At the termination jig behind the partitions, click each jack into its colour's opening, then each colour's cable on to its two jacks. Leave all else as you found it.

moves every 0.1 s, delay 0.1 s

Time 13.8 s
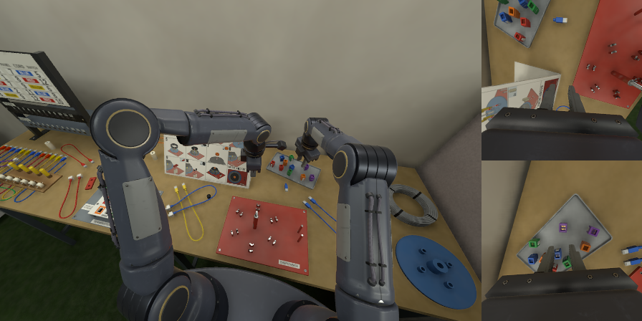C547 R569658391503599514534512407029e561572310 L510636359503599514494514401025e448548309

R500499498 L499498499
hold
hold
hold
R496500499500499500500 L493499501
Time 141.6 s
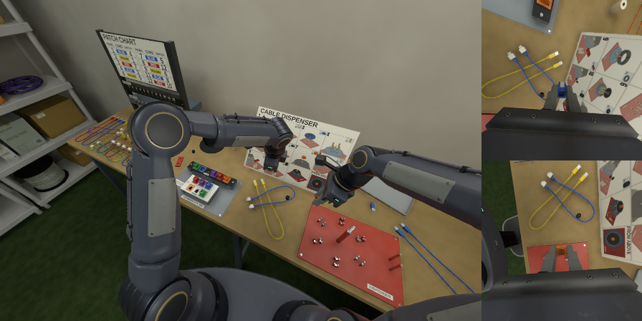C547 R558635328476596513547500589020e586540254 L525637367505596527530473591016e459551314

R444499508 L450509513493533509500e468511512
R443499508 L449509513492533509500e469513512
R442499509 L449509514491534508500e472514511
R444499508 L451509513491534506500e475515509
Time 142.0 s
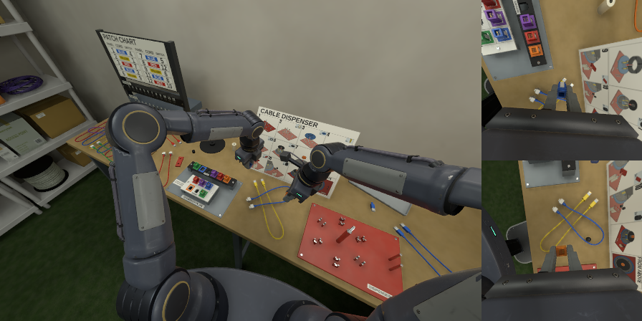C547 R534635332476596513546500589020e581541264 L503641373501599514572489569016e445555318

R444499508 L450509513491534505500e476516509
R444499508 L450509513492534505500e477517509
R444500508 L451509513491534503500
R444500508 L451509513490534502500
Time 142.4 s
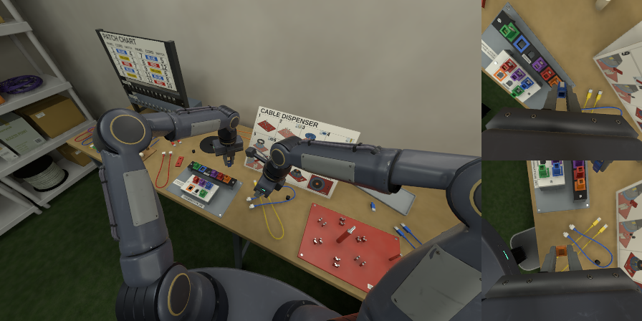C547 R510635336476596512547500589020e571543276 L482645379498600501596502526016e435561322

R445499508 L451508513490534501500
R444499508 L452508513490534500500
R447499508 L459509511491529500500
R451499507 L468511508493523499500
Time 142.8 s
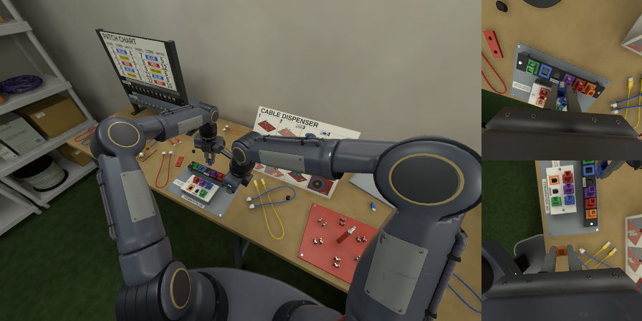C547 R486635339476596512547500588020e555546286 L461649384494599488597503477016e427570325

R464499504501499501500 L481512504496514499500
R477499502 L492512501499506500500
R489499501 L499513500500502501500
R498499500500500500500 L501512499
